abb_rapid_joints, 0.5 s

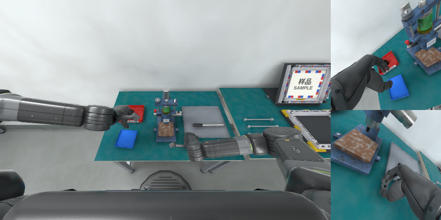R joints 51 39 -107 118 4 -83 110, 325 -131 764, 0 0 -100, 99 -17 0, 19, tips 15 27 124, 24 60 125, 6 62 125, -10 40 61, -21 40 55. L joints 103 55 -122 140 38 -72 99, 358 185 972, 0 0 -100, -100 0 0, 32, tips 15 -23 124, 24 -70 125, 7 -70 125, -10 -40 66, -21 -39 59. Torso joints 359. Base. Head 0 52. Camera 69 0 1444, 61 0 -79, 0 -100 0
T_ROB_R: MoveAbsJ [50.9,38.8,-106.7,117.6,4.5,-82.5,109.9], vmax, fine, tool0;
T_ROB_R: g_MoveTo 18.8;
T_ROB_R: Set_thumb [14.9,27.3,124.1];
T_ROB_R: Set_index [23.6,59.8,125.1];
T_ROB_R: Set_middle [5.9,62.3,124.9];
T_ROB_R: Set_ring [-9.9,40.3,61.4];
T_ROB_R: Set_little [-20.8,39.9,55.3];
T_ROB_L: MoveAbsJ [102.6,54.5,-122.3,140.3,38.0,-72.4,99.1], vmax, fine, tool0;
T_ROB_L: g_MoveTo 32.0;
T_ROB_L: Set_thumb [15.2,-23.0,124.4];
T_ROB_L: Set_index [23.9,-69.8,125.1];
T_ROB_L: Set_middle [6.6,-70.0,125.4];
T_ROB_L: Set_ring [-9.8,-40.2,65.7];
T_ROB_L: Set_little [-21.4,-38.8,59.3];
Set_torso [359.0];
Set_base [0.0,0.0,0.0];
Set_head [-0.1,52.1];

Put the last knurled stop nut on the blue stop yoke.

T_ROB_R: MoveAbsJ [72.5,56.0,-109.3,129.8,21.8,-56.5,75.1], vmax, fine, tool0;
T_ROB_R: g_MoveTo 3.6;
T_ROB_R: Set_thumb [16.7,49.4,117.1];
T_ROB_R: Set_index [22.1,48.5,121.5];
T_ROB_R: Set_middle [5.2,52.4,121.1];
T_ROB_R: Set_ring [-9.8,41.1,56.7];
T_ROB_R: Set_little [-21.3,40.8,51.3];
T_ROB_L: MoveAbsJ [102.7,54.5,-122.3,140.4,38.0,-72.4,99.1], vmax, fine, tool0;
T_ROB_L: g_MoveTo 32.1;
T_ROB_L: Set_thumb [15.1,-22.8,124.6];
T_ROB_L: Set_index [23.9,-69.9,125.1];
T_ROB_L: Set_ring [-9.8,-40.2,65.1];
T_ROB_L: Set_little [-21.2,-38.7,59.3];
